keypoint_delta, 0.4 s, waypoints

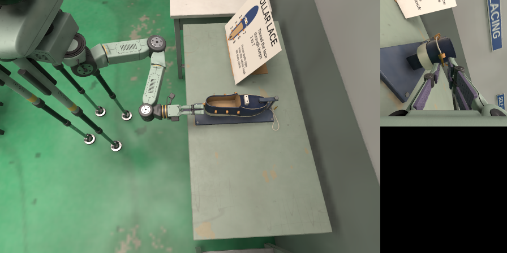R 47 913 435, 100 0 6, 3 -93 -36, 18. Base. Camera 1024, 0 93 36, 100 0 0

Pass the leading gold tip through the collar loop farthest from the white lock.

R505500501500501500500501500 B500500500
